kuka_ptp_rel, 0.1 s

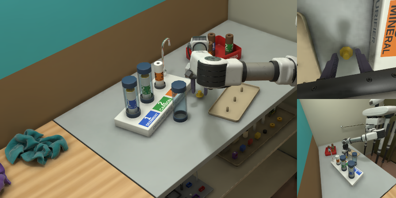R joints -61 100 103 112 86 74 -163, 698 56 882, 1 0 -100, 92 40 1, 42. Torso joints 665. Base. Camera -278 1194 1949, 61 -53 -59, -70 -71 -8

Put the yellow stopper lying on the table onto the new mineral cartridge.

PTP_REL {A1 0.05, A2 -0.03, A3 0.04, A4 -0.01, A5 0.04, A6 -0.03, A7 -0.04}
